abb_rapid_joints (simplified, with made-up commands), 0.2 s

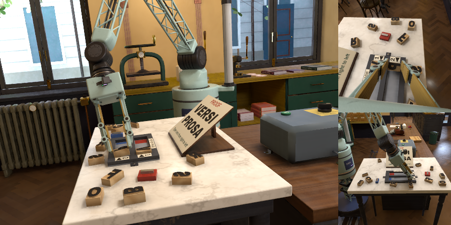R joints 14 44 104 67 27 82, 914 -80 60, 41 33 -85, 44 -89 -14, 50. Torso joints 196. Base. Camera 1707 354 356, -93 -29 -23, -28 96 -8
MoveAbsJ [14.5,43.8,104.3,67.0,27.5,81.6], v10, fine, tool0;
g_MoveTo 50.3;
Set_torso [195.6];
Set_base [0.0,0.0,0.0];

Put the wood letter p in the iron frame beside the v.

MoveAbsJ [12.9,43.5,106.3,72.6,22.4,74.9], v150, fine, tool0;
g_MoveTo 44.7;
Set_base [0.0,-0.1,0.0];
